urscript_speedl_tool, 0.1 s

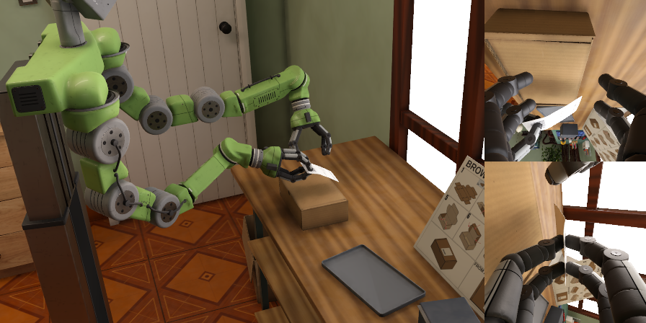R 127 903 1650, 95 31 3, 30 -95 8, 0, tips 19 -5 145, 18 6 146, -18 6 145, -18 -5 145. L 154 914 1764, 15 87 -47, 96 -2 27, 75, tips 18 46 147, 18 -45 147, -18 -45 147, -18 45 146. Base. Camera 1842, -4 46 89, 100 8 0

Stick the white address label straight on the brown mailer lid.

speedl(in_tool([-0.002, -0.046, 0.004, 0.03, -0.01, -0.04]), a=5) # right
rq_move(255) # right
set_thumb([0.000, 0.000, 0.000]) # right
set_index([0.000, 0.000, 0.000]) # right
set_middle([0.000, 0.000, 0.000]) # right
set_ring([0.000, 0.000, 0.000]) # right
speedl(in_tool([0.000, 0.000, 0.000, 0.00, 0.00, 0.00]), a=5) # left
rq_move(102) # left
set_thumb([0.000, 0.000, 0.000]) # left
set_index([0.000, 0.000, 0.000]) # left
set_middle([0.000, 0.000, 0.000]) # left
set_ring([0.000, 0.000, 0.000]) # left
set_base([0.000, 0.000, 0.00])
